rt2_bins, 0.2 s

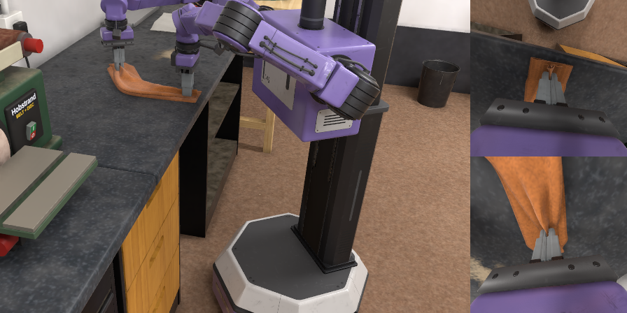R 473 -450 278, 0 0 -100, 100 3 0, 4. L 317 -200 279, 0 -1 -100, 49 87 0, 4. Base. Camera 700 1095 876, -33 -79 -52, -93 36 5

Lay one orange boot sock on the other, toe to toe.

0 128 128 128 128 127 128 147 128 128 128 128 128 128 136 128 128 128
